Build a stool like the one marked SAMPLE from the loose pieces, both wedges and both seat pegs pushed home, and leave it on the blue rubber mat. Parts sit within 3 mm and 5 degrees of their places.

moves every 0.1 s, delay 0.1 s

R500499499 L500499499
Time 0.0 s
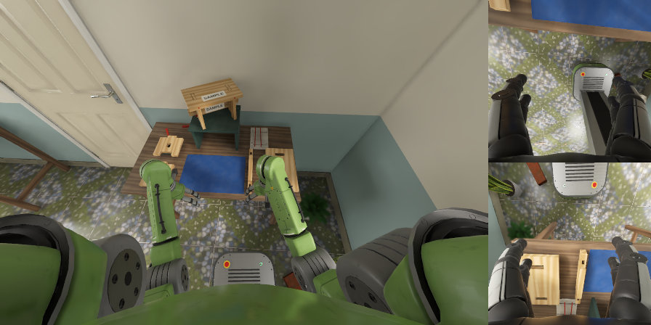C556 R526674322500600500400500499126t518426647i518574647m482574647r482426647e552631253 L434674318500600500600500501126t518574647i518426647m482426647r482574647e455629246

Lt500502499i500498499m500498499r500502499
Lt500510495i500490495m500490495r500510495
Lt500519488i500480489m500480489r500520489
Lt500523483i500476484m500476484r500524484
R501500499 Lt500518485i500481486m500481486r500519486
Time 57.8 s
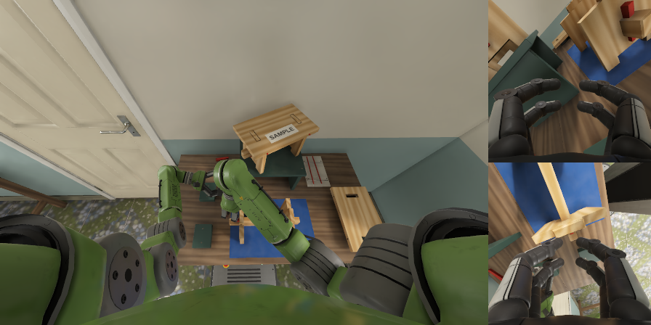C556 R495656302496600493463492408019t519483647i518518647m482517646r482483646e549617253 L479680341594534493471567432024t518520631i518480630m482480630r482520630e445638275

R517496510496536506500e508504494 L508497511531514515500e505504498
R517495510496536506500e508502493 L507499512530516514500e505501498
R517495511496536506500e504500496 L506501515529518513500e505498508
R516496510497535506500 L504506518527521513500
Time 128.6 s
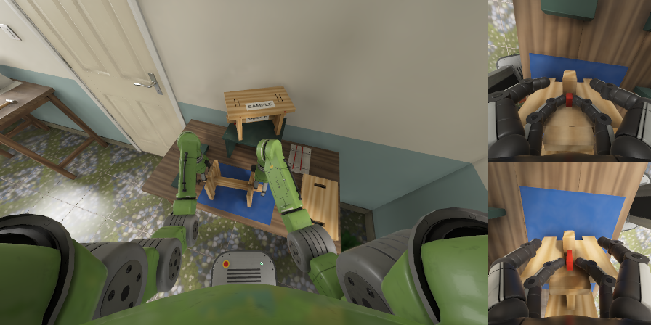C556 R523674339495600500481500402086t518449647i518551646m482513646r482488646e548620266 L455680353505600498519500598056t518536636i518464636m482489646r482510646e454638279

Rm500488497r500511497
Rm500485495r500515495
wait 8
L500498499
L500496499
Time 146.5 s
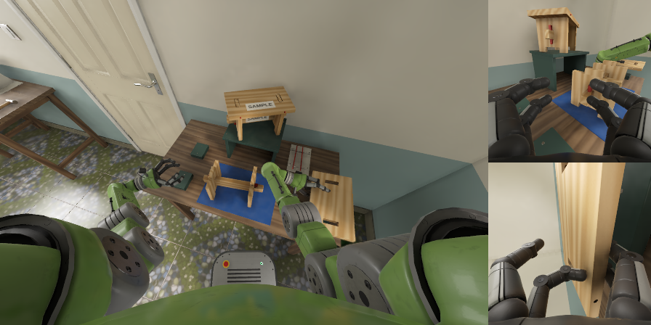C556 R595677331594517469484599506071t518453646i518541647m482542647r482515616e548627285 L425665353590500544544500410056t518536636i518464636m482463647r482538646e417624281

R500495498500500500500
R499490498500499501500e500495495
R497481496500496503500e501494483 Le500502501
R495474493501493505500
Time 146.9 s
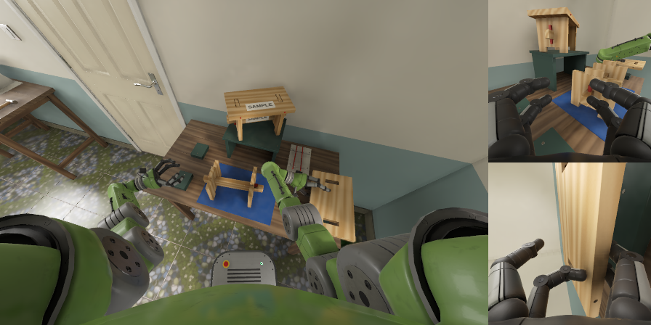C556 R594674331594520472481598507072t518453646i518541647m482542647r482515616e548626281 L425666353590500544544500410056t518536636i518464636m482463647r482538646e417625280

R489466489501490506500
R482461487501486505500
R473462485500482503500
R465466485500478501500
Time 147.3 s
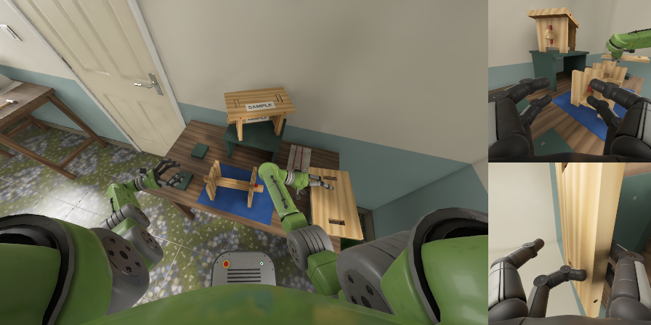C556 R589661328595529488472596506072t518453646i518541647m482542647r482515617e549624266 L425666353590500544544500410056t518536636i518464636m482463647r482538646e417625281

R457473486499476500500
R452480488499476499500
R449487491499478498500
R446491494500478498500
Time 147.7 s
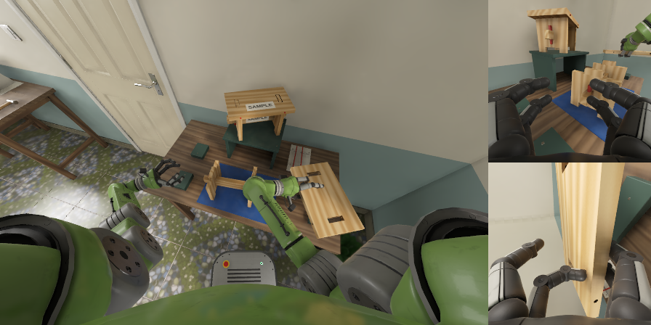C556 R567651324592531524470595494072t518453646i518541647m482542647r482515616e555620247 L426666353590500544544500410056t518536636i518464636m482463647r482538646e417625281

R444495497500479498500
R444497498499479498500
R444497499499480499500
R445497499500480499500
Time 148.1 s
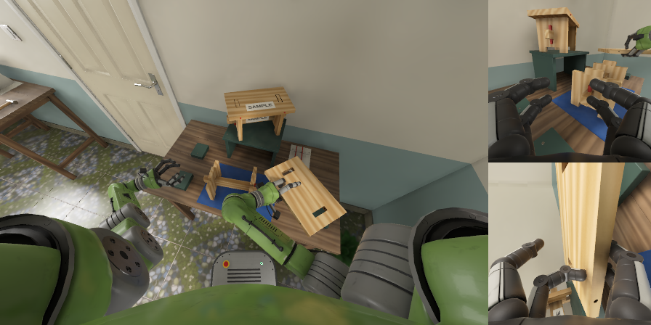C556 R544649324581530550473595486072t518453646i518541647m482542647r482515617e555619247 L426666353590500544544500410056t518536636i518464636m482463647r482538646e417625281

R446498502500480499500
R446500504500481499500
R448501507500482499500
R449502510500482500500e483505506
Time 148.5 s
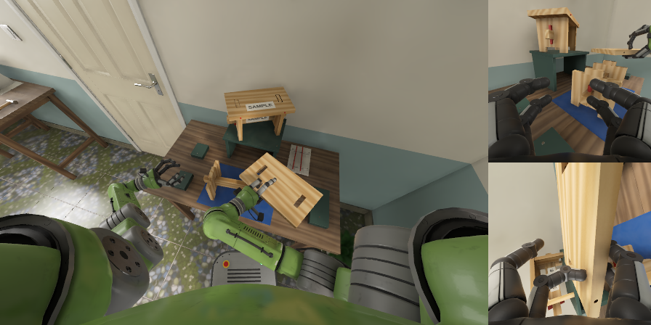C556 R521649326565530570478595479072t518453646i518541647m482542647r482515617e550622250 L426666353590500544544500410056t518536636i518464636m482463647r482538646e418625281

R450502512500482500500e483505506
R450502512500482500500e483504506
R452502511500482499500 Le498499502
R455502510500482499500
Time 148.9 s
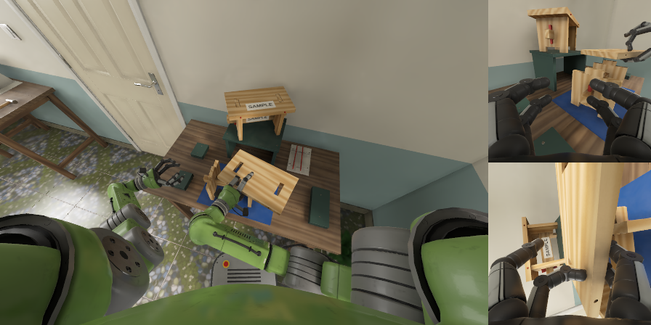C556 R503649331549530582483595475072t518453646i518541647m482542647r482515617e544622252 L426665353590500544544500410056t518536636i518464636m482463647r482538646e418625280

R458503508500482500500
R462503507500483500500
R469503505500485500500
R476503503500487500500
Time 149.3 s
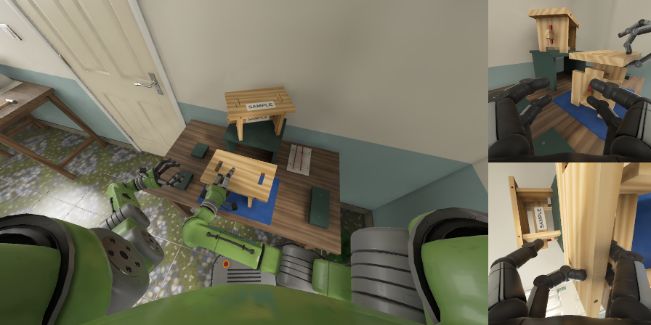C556 R484651335528531591490595471072t518453646i518541647m482542647r482516617e540624253 L426666353590500544544500410056t518536636i518464636m482463647r482538646e418625281

R485502501501491500500
R492501500501494499500
hold
R499498499
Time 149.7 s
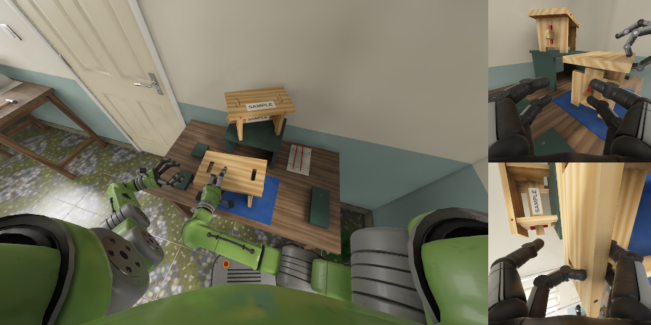C556 R479652336519531593492595470072t518453646i518541647m482542647r482516616e540625253 L426666353590500544544500410056t518536636i518464636m482463647r482538646e418625281

hold
hold
R501499499
hold
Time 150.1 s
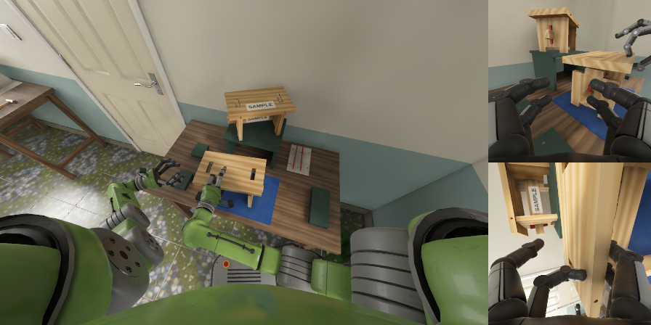C556 R479652336519531593492595470072t518453646i518541647m482542647r482516617e540625253 L426666353590500544544500410056t518536636i518464636m482463647r482538646e418625281

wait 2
R502502498502500499500
R503505497503500499500
R504506497503500500500
R503505498
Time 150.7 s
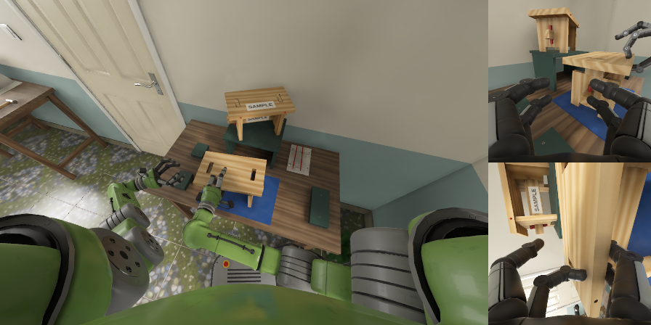C556 R480654336519529594493596472072t518453646i518541647m482542647r482516617e541626252 L426666353590500544544500410056t518536636i518464636m482463647r482538646e418625281

R502503498502500500500
R502501499
R501499499
hold
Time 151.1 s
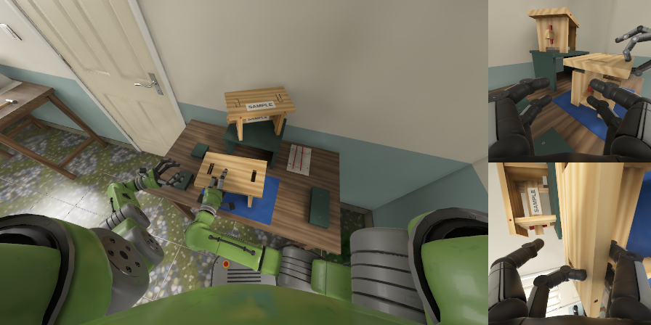C556 R480655336519528594492596473072t518453646i518541647m482542647r482516617e541627252 L426666353590500544544500410056t518536636i518464636m482463647r482538646e418625281

hold
hold
R501499498
R501501498500500499500
R501502498
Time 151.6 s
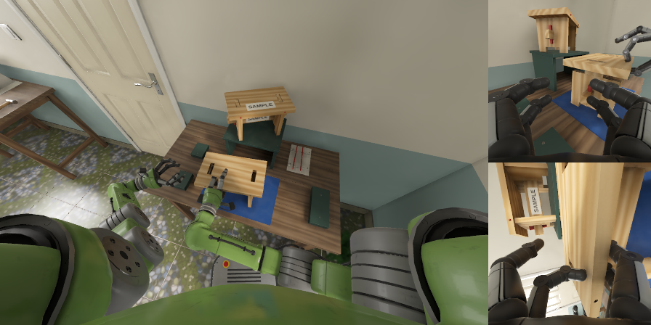C556 R480656336519528594492596473072t518453646i518541647m482542647r482516617e541627252 L426666353590500544544500410056t518536636i518464636m482463647r482538646e418625281

R501503499500500500500
R501505499
R501506499
R501507499
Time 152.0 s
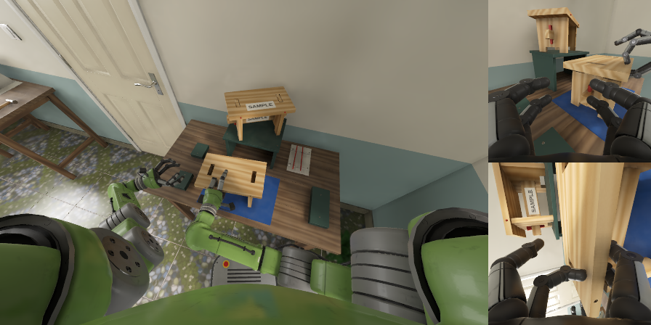C556 R480658336519529594491596472072t518453646i518541647m482542647r482516617e541627252 L426666353590500544544500410056t518536636i518464636m482463647r482538646e418625281

R501507498
R501506498
R501503498
R501501499
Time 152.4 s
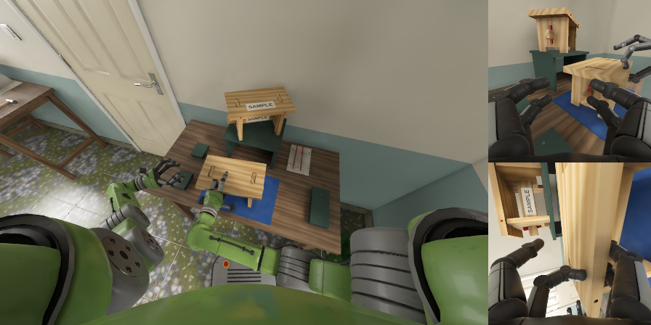C556 R480661335519529594492596472072t518453646i518541647m482542647r482516617e540628252 L426666353590500544544500410056t518536636i518464636m482463647r482538646e418625281

R501500499
hold
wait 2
R501500499500500500500t500496501i500481497m500480497r500503498
Rt500492501i500488500m500487500r500497507
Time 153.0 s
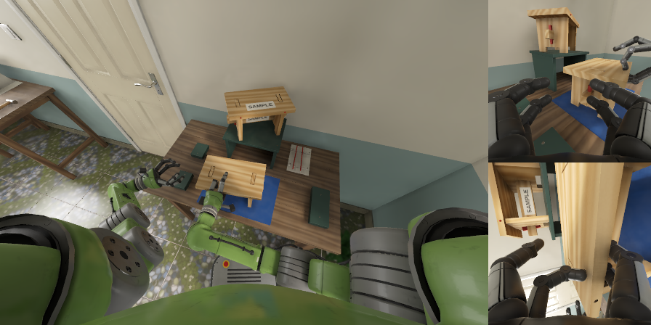C556 R480662336519530594491595472072t518453646i518541647m482542647r482515616e540628253 L426666353590500544544500410056t518536636i518464636m482463647r482538646e418625281

Rt500488502i500504503m500503503r500474527
Rt500480500i500524502m500523502r500433534
Ri500532499m500531499r500420523
Rt500489499i500524498m500523498r500442506
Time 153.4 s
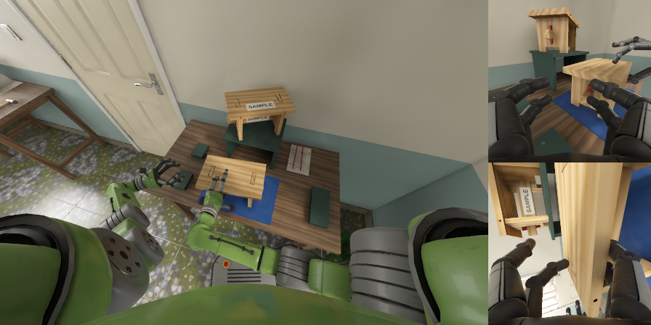C556 R480662336518529594491596472102t518435648i518553650m482553650r482476649e540628253 L426666353590500544544500410056t518536636i518464636m482463647r482538646e418625281

Rt500495500i500515497m500515497r500466495
Rt500496500
Rm500504499
Rt500498499
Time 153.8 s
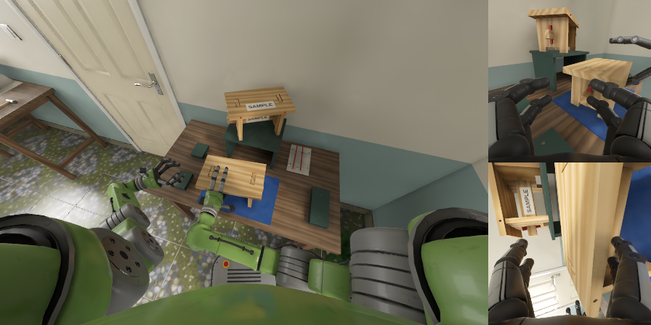C556 R480662336519529594491596472126t518426647i518573647m482574647r482427647e540628253 L426666353590500544544500410056t518536636i518464636m482463647r482538646e418625281

R501499498t500504500i500498500m500497500r500502500
R500499493t500510500i500492500m500492500r500508500 L499498498
R498499487t500512500i500489500m500489500r500511500 L495498495
R494500476t500510499i500490499m500489499r500510499 L490499492
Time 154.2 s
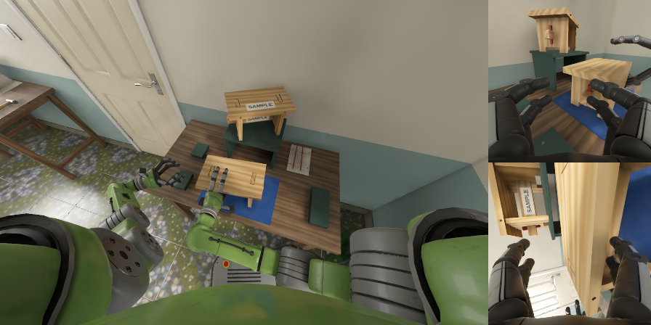C556 R479662333519529594491596472115t518435647i518566647m482566647r482435647e540628252 L425665353590500544544500410056t518536636i518464636m482463647r482538646e417624281

R491499467t500507499i500490499m500490499r500510499 L486499489500499500500
R497495465499499505500t500505500i500489500m500489500r500510500 L483498488
R507490470497499511500t500505500i500488500m500488500r500512500 L482499487
R524482480494499519500t500506500i500488500m500487500r500512500 L482498487
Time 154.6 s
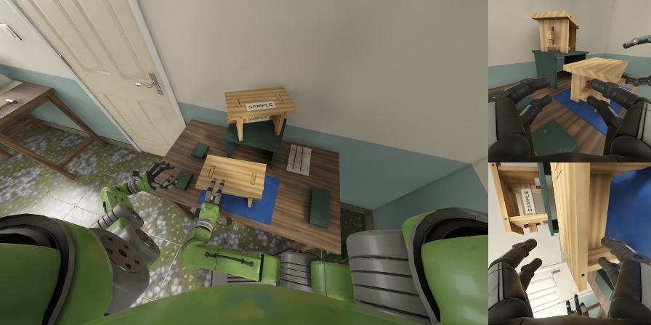C556 R478660321515532593485594470094t518443647i518553647m482553647r482447647e544627250 L418666348589500545545500411056t518536636i518464636m482463647r482538646e413622281

R537475489491499526500t500507500i500488496m500488495r500511496 L483498487
R545472494490499530500t500508500i500488491m500488490r500512491 L483498488500499500500e485494498
R548472497489500531500t500508500i500487485m500487485r500513485e568483481 L485498489e488497497
R548477503487505528500t500509497i500489488m500489489r500512488e552488476 L489499491e491498497
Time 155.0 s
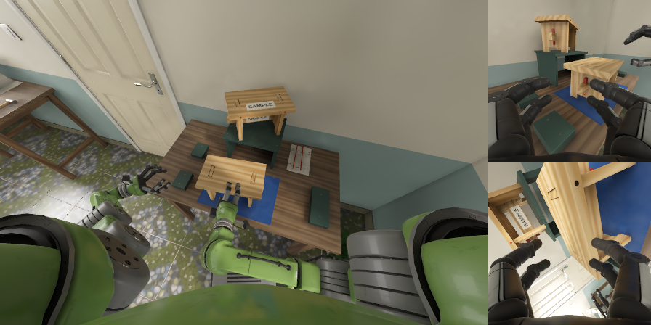C556 R494650317497548588451576457067t518453647i518536638m482535637r482464638e570622244 L410665344589500546546499411056t518536636i518464636m482463647r482538646e406619280

R547484510484510523500t500509492i500490492m500490493r500510492 L493498494500500501500
R547494519480515517500t500509489i500490497m500490498r500510497 L497500496
R548501524477519512500t500512487i500489499m500489499r500510499
R548504527475520510500t500510491i500489500m500490500r500511500
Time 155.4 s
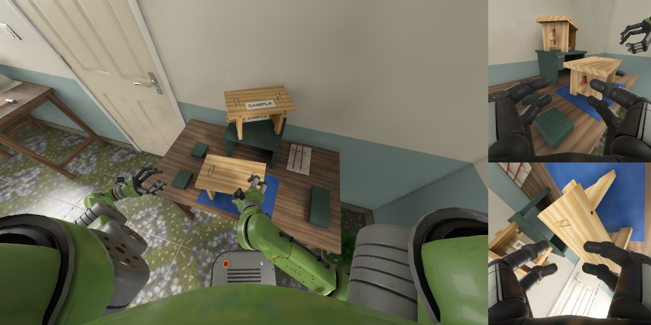C556 R513646324497570572425546452042t518466635i518524630m482523631r482476630e574619232 L408664342589500546546500411056t518536636i518464636m482463647r482538646e404617280

R548505527474520510500t500508495i500495500m500495500r500505500
R549505528474520511500t500506499i500496500m500496500r500504500
R550505528474520510500t500505500r500502500
R551505528474520510500t500507500i500498500
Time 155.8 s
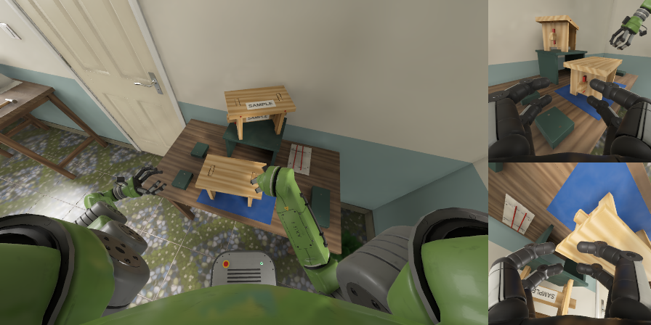C556 R533649335500591542409517463026t518475631i518517630m482517631r482483631e557616240 L408664342589500546546500411056t518536636i518464636m482463647r482538646e404618280

R550505528475520510500t500507500
R547511530478519508500t500506500
R542520532483518506500t500501499i500498499m500498499r500502499 L501499499
R535531534489516503500t500503498i500493497m500493497r500507497
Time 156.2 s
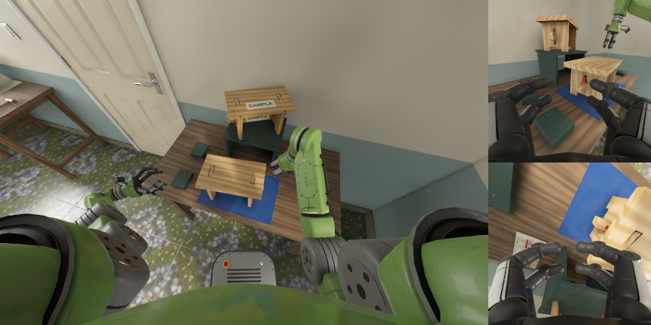C556 R551655347495599512401496487018t518482631i518516630m482516630r482484630e554611264 L408664342589500546546500411056t518536636i518464636m482463647r482538646e404618279

R529539536494515500500t500501500i500499500m500499500r500501500
R527544537497514498500t500504499i500496498m500496498r500504498
R526545538498514497500t500501501i500504502m500504502r500496502
R525545538498514497500
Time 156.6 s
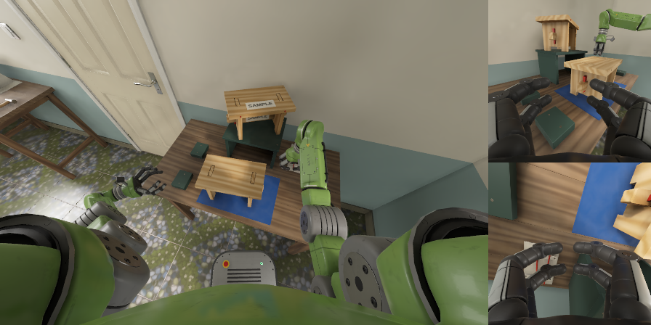C556 R561669360496600505400496505012t518485630i518512629m482512629r482488629e557613278 L408664342589500546546500411056t518536636i518464636m482463647r482538646e404617279

R525545539499513498500
R524544538499513498500
R523541535499512498500
R517531526500509498500
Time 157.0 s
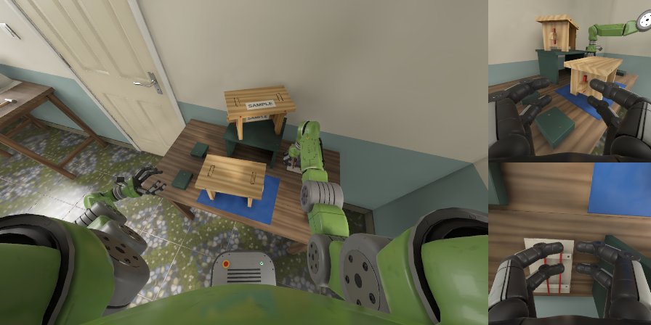C556 R573689378499600499403499526016t518484630i518516631m482516631r482484631e562613303 L408664342589500546546500411056t518536636i518464636m482463647r482538646e404617279

R510520516501506498500
R504511506
hold
R500501498
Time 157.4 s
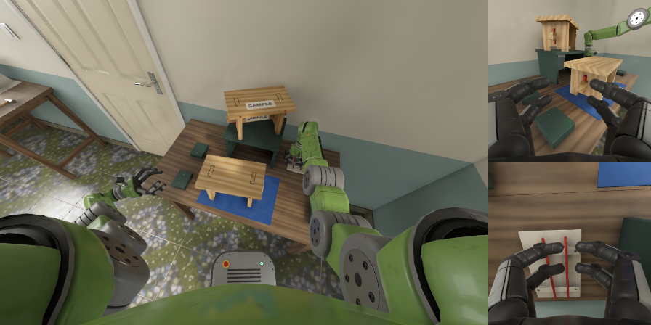C556 R575694382500600499405500531016t518484630i518516631m482516631r482484631e564611308 L408664342589500546546500411056t518536636i518464636m482463647r482538646e404617279

R500500499501500500500
B501500500
B507496500
B519490500
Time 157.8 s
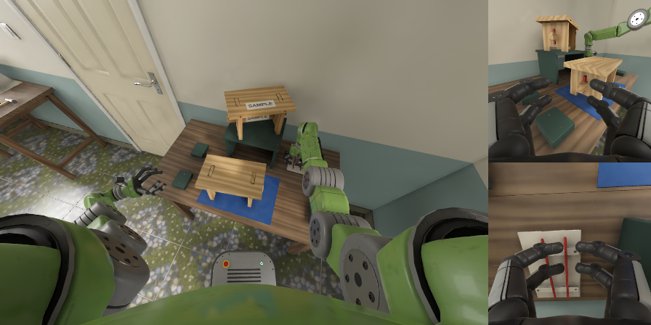C556 R576694383500600500405500531016t518484630i518516631m482516631r482484631e564611309 L408664342589500546546500411056t518536636i518464636m482463647r482538646e404617280

B529484500
B533482501
B528485500
B516491500
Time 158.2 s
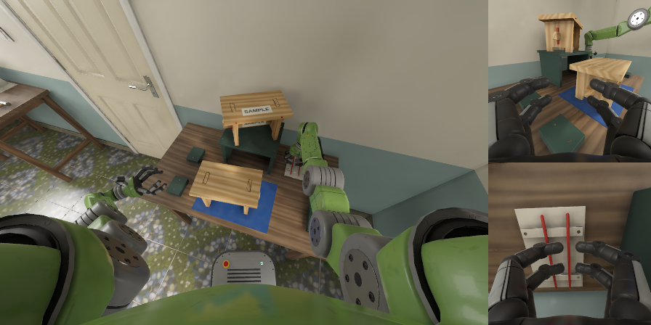C557 R575695382500600500405500531016t518484630i518516631m482516631r482484631e563611307 L408664342589501546546499411056t518536636i518464636m482463647r482538646e403617278

hold
hold
hold
hold
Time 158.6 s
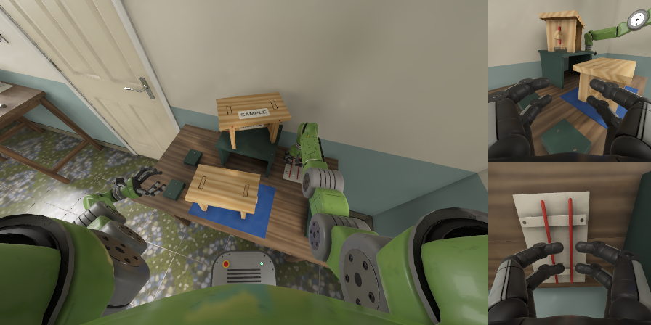C556 R576693382500600501405500531016t518484630i518516631m482516631r482484631e564612309 L408664342589500546546500411056t518536636i518464636m482463647r482538646e404617280

hold
hold
hold
hold
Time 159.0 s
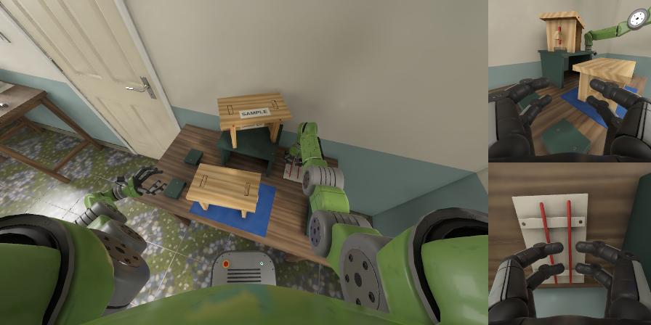C557 R575695382500600500405500531016t518484630i518516631m482516631r482484631e563611307 L408664342589501546546499411056t518536636i518464636m482463647r482538646e403617278

hold
hold
R500509498
R501520500
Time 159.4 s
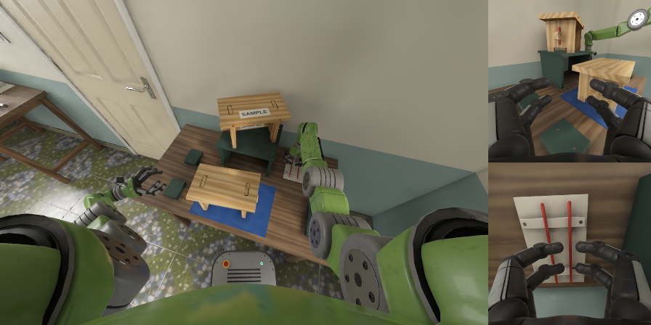C556 R575694383500600500405500531016t518484630i518516631m482516631r482484631e564612309 L408664342589500546546500411056t518536636i518464636m482463647r482538646e404617280

R501525500
R501521500
R501515498
R500507498
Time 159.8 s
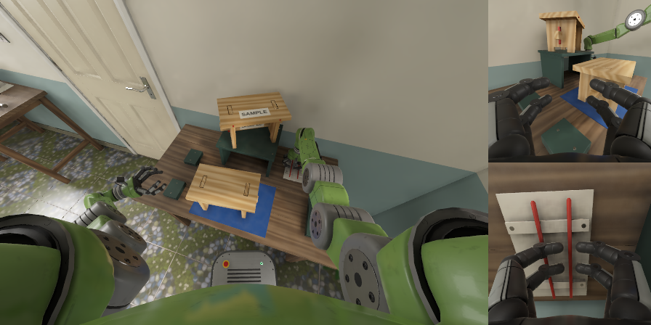C556 R575704382500600499405500531016t518484630i518516631m482516631r482484631e564612311 L408664342589500546546500411056t518536636i518464636m482463647r482538646e404617279

R500502498
hold
R501500499
hold
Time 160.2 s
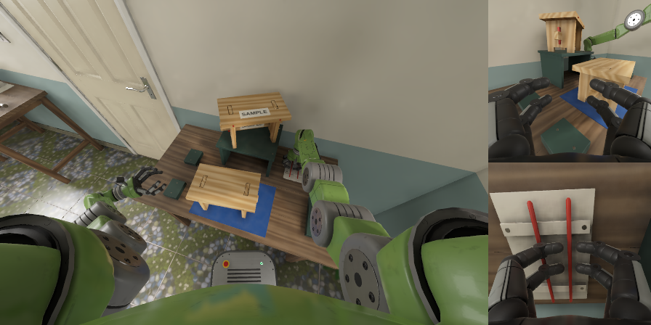C556 R575705382500600500405500531016t518484630i518516631m482516631r482484631e564612312 L408664342589500546546500411056t518536636i518464636m482463647r482538646e404617279

hold
Rt500503500i500497500m500497500r500503500
Rt500506500i500495500m500495500r500505500
Ri500495500m500495500r500505500
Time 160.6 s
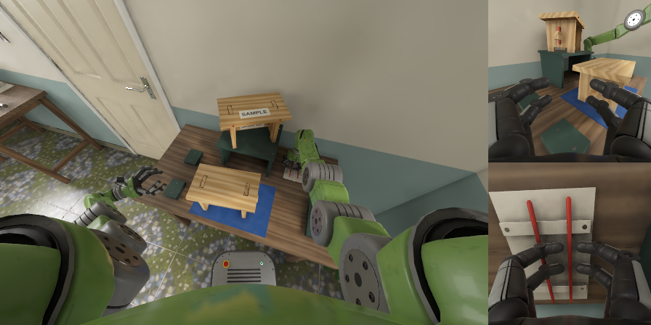C556 R575705382500600500405500531011t518487630i518514631m482514631r482486631e564612312 L408664342589500546546500411056t518536636i518464636m482463647r482538646e404617279

Rt500504500i500495500m500495500r500505500
Rt500503500i500495500m500495500r500505500
Rt500503500i500495500m500495500r500505500
Rt500503500i500495500m500495500r500505500
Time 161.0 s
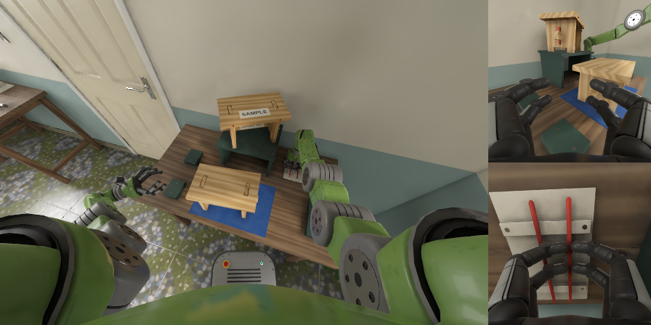C556 R575705382500600500405500531002t518491631i518509631m482509631r482491631e564612312 L408664342589500546546500411056t518536636i518464636m482463647r482538646e404617279

Rt500500499i500497498m500497498r500503498
Rt500502498i500494496m500494496r500506496
Ri500495496
Rt500502498m500495496r500506496
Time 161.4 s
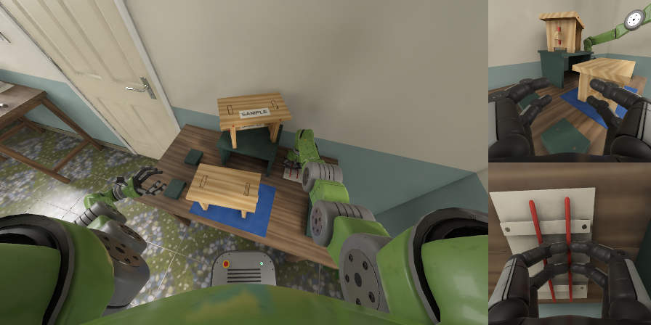C556 R575705383500600500405500531001t518491630i518508630m482508631r482491631e564612312 L408664342589500546546500411056t518536636i518464636m482463647r482538646e404617279

Rt500503498m500494496
hold
Ri500495497
hold
R501499498
R501493499
R500485499
R499473495
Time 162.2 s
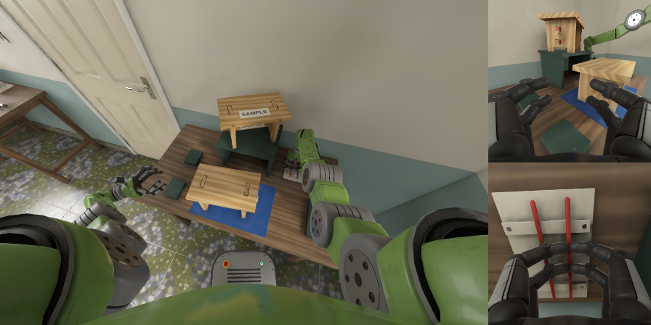C556 R575702382500600500405500531000t518491630i518508630m482508631r482491631e564612311 L408664342589500546546500411056t518536636i518464636m482463647r482538646e404617279

R496464488500501500500
R492459474500502500500
R487460461500503500500
R484462451499503501500
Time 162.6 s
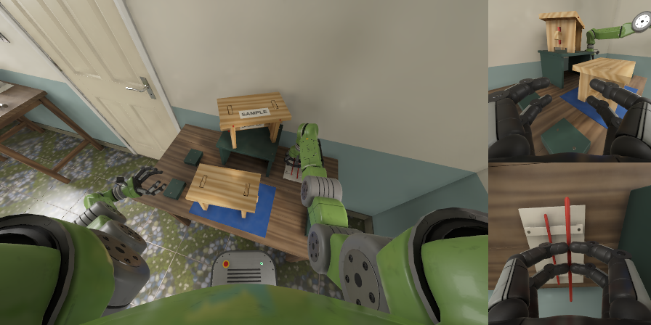C556 R573689375501600501406500533000t518491630i518508630m482508631r482491631e562615301 L408664342589500546546500411056t518536636i518464636m482463647r482538646e404617279

R483462448498503501500e490501453
R483463448498503501500e491495454
R482463448498503500500 Le501502500
R477466450499502501500
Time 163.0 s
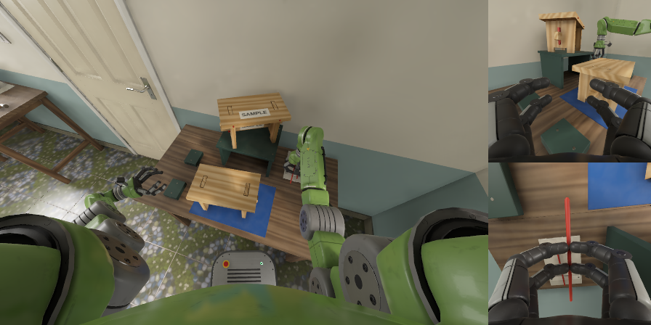C556 R565672353500600502407500537000t518491630i518508630m482508631r482492631e557617275 L408665342589500546546500411056t518536636i518464636m482463647r482538646e403618280

R470469453499500503500
R460474458500497505500e493499465
R451479463500494506500e494505470
R445482465501492507500e496507473
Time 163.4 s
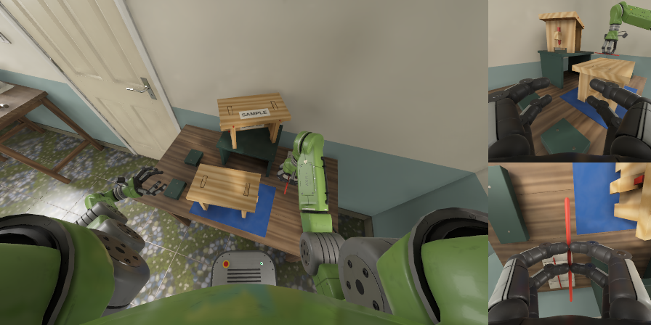C556 R552662338496600503407495536000t518491630i518508630m482508631r482491631e555616262 L408665342589500546546500411056t518536636i518464636m482463647r482538646e404618280

R443482465502491508500
R443482464502492508500
R443483463502492508500
R443485463501492508500
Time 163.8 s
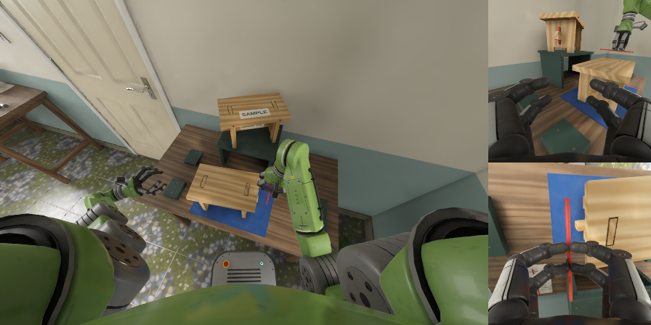C556 R525653322485599507404484523000t518491630i518508630m482508631r482491631e554619248 L408665342589500546546500411056t518536636i518464636m482463647r482538646e404618280

R442489464501493507500
R442497465500496506500
R441505466500498506500
R441510466499500506500e499516504
